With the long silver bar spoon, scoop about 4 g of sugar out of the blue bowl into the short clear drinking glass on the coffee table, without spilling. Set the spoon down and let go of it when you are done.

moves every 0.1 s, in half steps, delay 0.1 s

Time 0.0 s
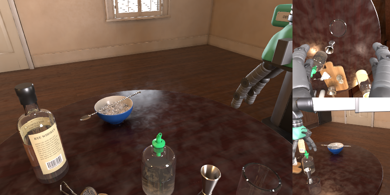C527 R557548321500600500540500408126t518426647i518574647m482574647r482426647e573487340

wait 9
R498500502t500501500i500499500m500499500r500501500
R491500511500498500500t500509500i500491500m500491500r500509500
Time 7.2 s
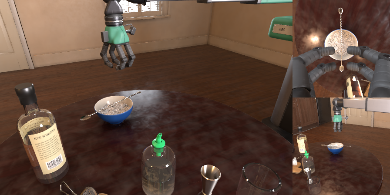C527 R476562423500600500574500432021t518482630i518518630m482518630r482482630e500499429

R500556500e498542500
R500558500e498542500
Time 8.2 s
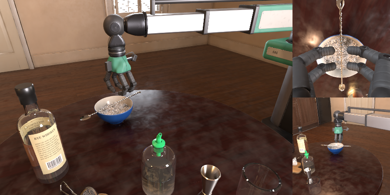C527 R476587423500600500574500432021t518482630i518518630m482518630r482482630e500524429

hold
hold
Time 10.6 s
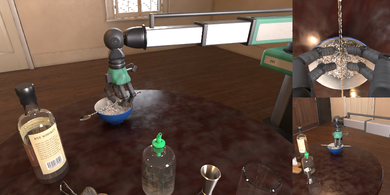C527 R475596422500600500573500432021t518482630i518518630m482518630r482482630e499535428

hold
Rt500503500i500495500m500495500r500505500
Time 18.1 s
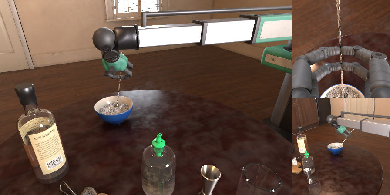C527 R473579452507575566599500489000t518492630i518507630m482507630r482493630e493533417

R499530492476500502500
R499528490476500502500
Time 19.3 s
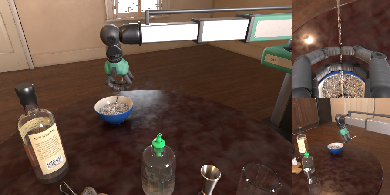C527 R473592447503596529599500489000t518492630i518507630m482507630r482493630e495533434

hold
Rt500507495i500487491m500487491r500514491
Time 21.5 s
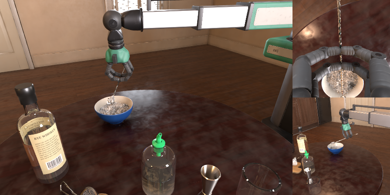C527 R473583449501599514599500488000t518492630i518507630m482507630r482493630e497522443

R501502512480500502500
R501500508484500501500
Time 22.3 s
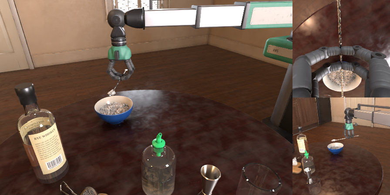C527 R473584451500600499599500488000t518492630i518507630m482507630r482493630e499522454

R512500499
R508500499
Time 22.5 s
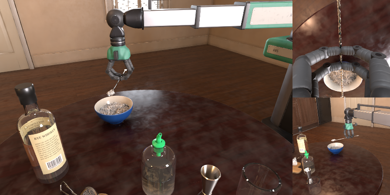C527 R473584451500600499599500488000t518492630i518507630m482507630r482493630e498522454

R496500500
hold
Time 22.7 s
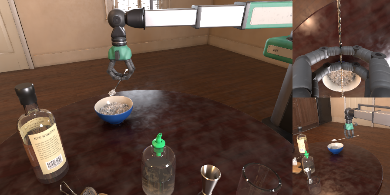C527 R474584451500600499599500488000t518492630i518507630m482507630r482493630e499522454

hold
hold
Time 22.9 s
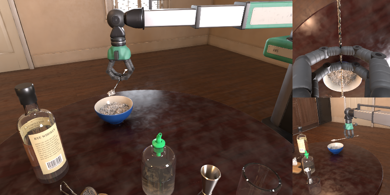C527 R473584451500600499599500488000t518492630i518507630m482507630r482493630e498522454

hold
hold
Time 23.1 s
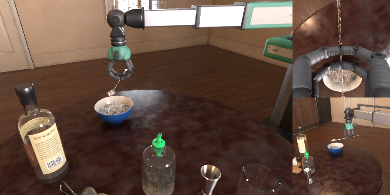C527 R473584451500600499599500488000t518492630i518507630m482507630r482493630e498522454

hold
R502500498
R505500493498500500500
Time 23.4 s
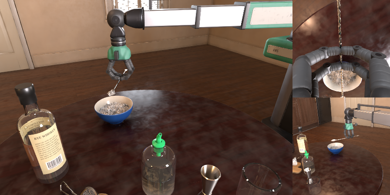C527 R473584451500600499599500488000t518492630i518507630m482507630r482493630e498522454

R511500487498498500500
R519500482
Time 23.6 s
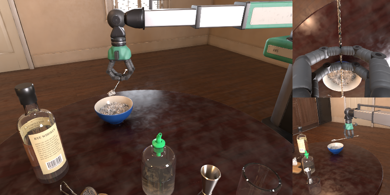C527 R474584451500600498599500488000t518492630i518507630m482507630r482493630e499522454

R524500476500496500500
R529500469500494500500
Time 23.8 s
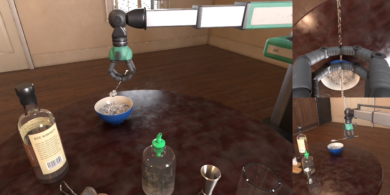C527 R476584449500600498599500489000t518492630i518507630m482507630r482493630e501522452

R535500461500492500500
R540500458500492500500
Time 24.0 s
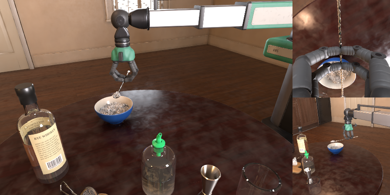C527 R479584445500600498600500491000t518492630i518507630m482507630r482493630e504522449

R542500456500492500500
R542500454500492500500
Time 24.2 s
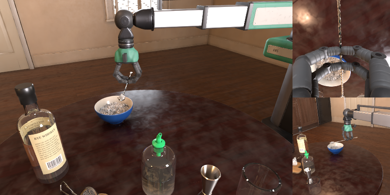C527 R483584441500600498600500494000t518492630i518507630m482507630r482493630e508522445

R542500454498492500500
R544500454498494498500
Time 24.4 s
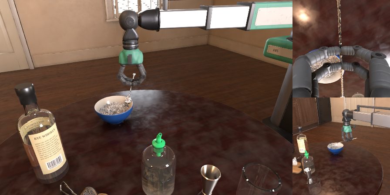C527 R488584436500600498600500498000t518492630i518507630m482507630r482493630e513522441

R544500454500494498500
R542500452500492500500
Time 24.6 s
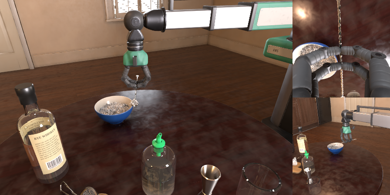C527 R492584430500600498600500500000t518492630i518507630m482507630r482493630e517522437

R542500454500492500500
R544500454500492500500
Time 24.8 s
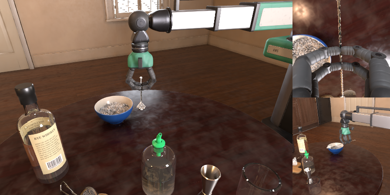C527 R497584425500600498600500503000t518492630i518507630m482507630r482493630e521522432

R544500454498492500500
R542500454498492500500
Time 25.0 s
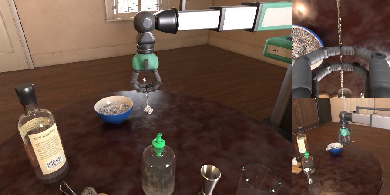C527 R502584420500600498600500506000t518492630i518507630m482507630r482493630e526522427

R542500452500492500500
R544500452500492498500
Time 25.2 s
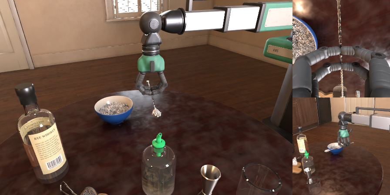C527 R506584415500600498600500509000t518492630i518507630m482507630r482493630e530522423

R544500454500492498500
R542500454500492500500
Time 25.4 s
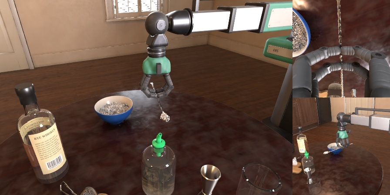C527 R511584409500600498599500512000t518492630i518507630m482507630r482493630e535522419

R544500452498492500500
R544500452498492500500
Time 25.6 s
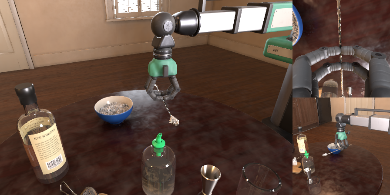C527 R516584404500600498599500515000t518492630i518507630m482507630r482493630e539522414

R542500454500492500500
R544500452500492500500
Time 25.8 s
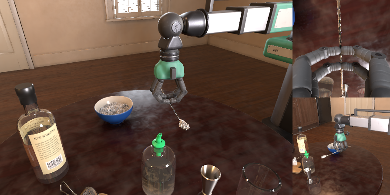C527 R521584399500600498598500518000t518492630i518507630m482507630r482493630e543522410

R544500452500492498500
R544500452500492498500
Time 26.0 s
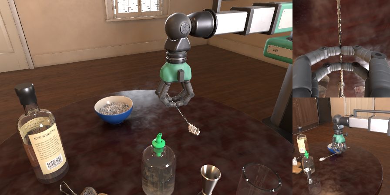C527 R525584393500600498598500521000t518492630i518507630m482507630r482493630e548522405

R544500452498492500500
R544500452498492500500
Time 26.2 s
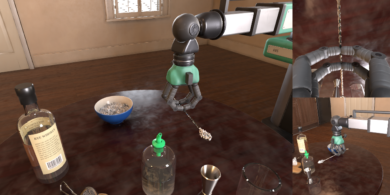C527 R530584388501600498597500524000t518492630i518507630m482507630r482493630e552522401

R544500452500492500500
R542500452500492500500
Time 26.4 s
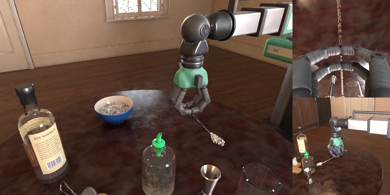C527 R535584382500600498596500527000t518492630i518507630m482507630r482493630e556522396

R540500454500494498500
R538500458498494498500t500506496
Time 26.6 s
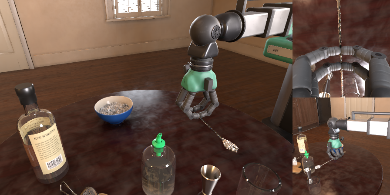C527 R539584377500600498595500530000t518492630i518507630m482507630r482493630e560522392

R535500463498494500500
R529500467500494500500
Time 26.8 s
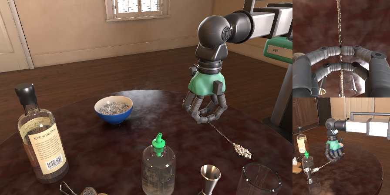C527 R544584372501600498595500533000t518492630i518507630m482507630r482493630e564522388

R524500474
R516500480500498500500
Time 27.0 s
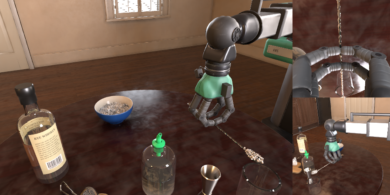C527 R547584368501600498594500535000t518492630i518507630m482507630r482493630e567522385

R511500487
R507500493498498500500
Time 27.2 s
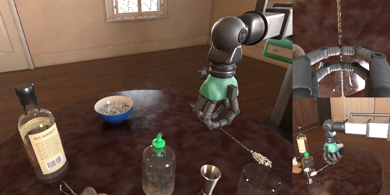C527 R549584366501600498594500535000t518492630i518507630m482507630r482493630e568522383

R504500498
hold
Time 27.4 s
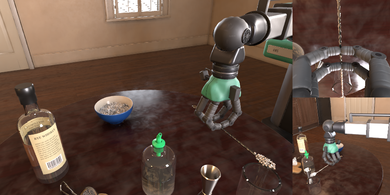C527 R550584365500600498593500536000t518492630i518507630m482507630r482493630e569522382

hold
hold
R498500500502500500500
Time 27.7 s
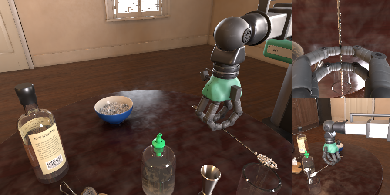C527 R550584365500600498593500536000t518492630i518507630m482507630r482493630e569522382

R498500500506500501500
R496500498510500503500
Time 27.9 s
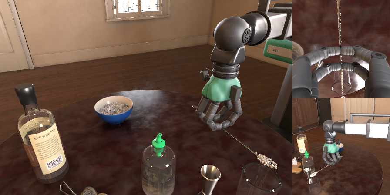C527 R550584365500600498593500536000t518492630i518507630m482507630r482493630e569522382

R496500496514500505500
R498498496517500509500
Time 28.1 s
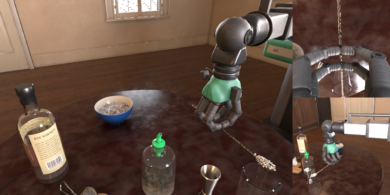C527 R549584365499600502593500536000t518492630i518507630m482507630r482493630e569522380

R500496496521500508500
R502494496523500508500
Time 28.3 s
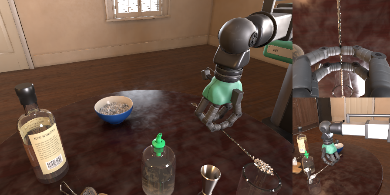C527 R549583365496599510593500536000t518492630i518507630m482507630r482493630e570522374

R501492492521500508500
R503490492521500508500
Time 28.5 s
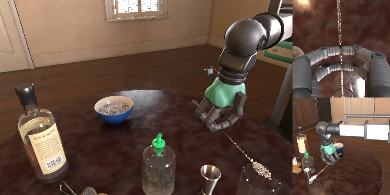C527 R549583364494598517593500536000t518492630i518507630m482507630r482493630e571522371

R505488492521500508500
R503486490521500510500
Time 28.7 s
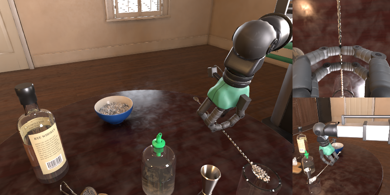C527 R549581364491596525593500536000t518492630i518507630m482507630r482493630e573522366

R505484490523500508500
R505482488523500508500
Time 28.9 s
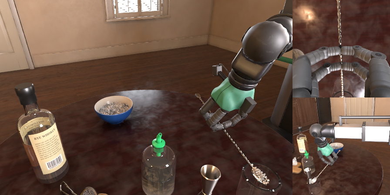C527 R549580363487594532593500536000t518492630i518507630m482507630r482493630e574522361

R505480486521500508500
R505478486521500508500
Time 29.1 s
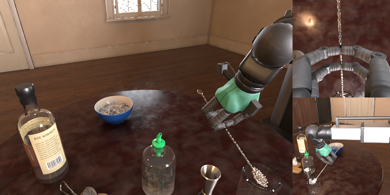C527 R550578362485590540593500536000t518492630i518506630m482507630r482493630e576522356

R507476485523500508500
R507474485521500508500
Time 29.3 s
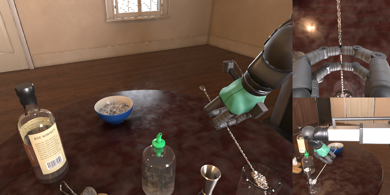C527 R550575360482586547593500536000t518492630i518506630m482507630r482493630e577522351

R507476485519500508500
R505480490515500507500
